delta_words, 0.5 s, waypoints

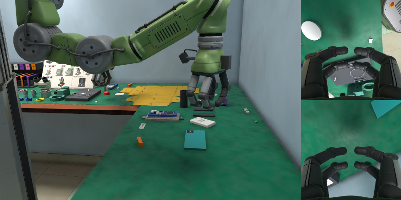R 142 197 614, 0 100 0, 69 0 72, 14, tips 18 -15 130, 18 15 130, -18 14 130, -18 -14 130. L -300 315 1462, -7 100 4, -50 0 -86, 11, tips 18 13 130, 18 -13 131, -18 -13 131, -18 13 131. Base. Camera 398, -1 27 96, 100 3 0

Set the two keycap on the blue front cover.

R away 1 open 1t500499500i500500500m500500500r500500500 L away 1 tipaway 0t500500500i500500500m500500500r500500500 B445455501
